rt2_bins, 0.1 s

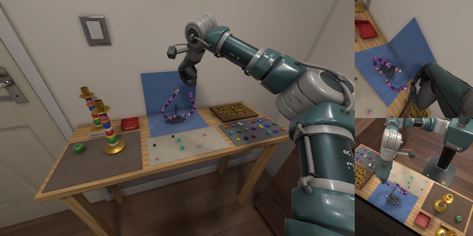R 640 -248 207, -2 -28 -96, 97 24 -9, 1, tips 17 35 106, 18 56 108, 7 44 68, -10 41 60, -22 41 54. Base. Head -18 33. Camera 138 -30 401, 79 -25 -55, -30 -95 0

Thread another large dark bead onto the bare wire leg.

0 128 128 128 128 128 128 255 128 128 128 128 128 128 128 128 128 128 128 128 128 128 128 128 128 128 128 128
